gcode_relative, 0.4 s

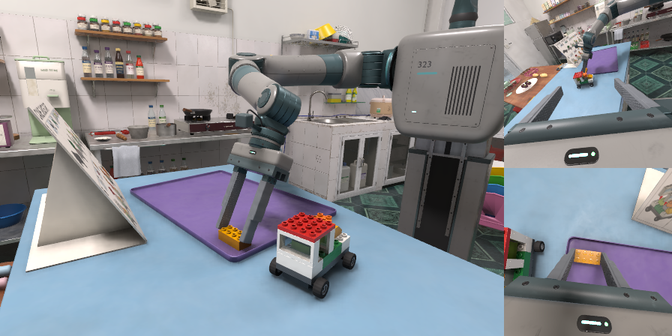R 743 -183 871, 44 -3 -90, -6 -100 0, 62. L 562 304 1109, 25 -90 -35, -97 -20 -17, 128. Base. Camera 1102 204 1135, -70 -67 -26, -69 72 1

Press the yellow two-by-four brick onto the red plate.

T1 G91 G1 X0.7 Y4.0 Z14.6 A0.0 B0.0 C0.0 S51.6
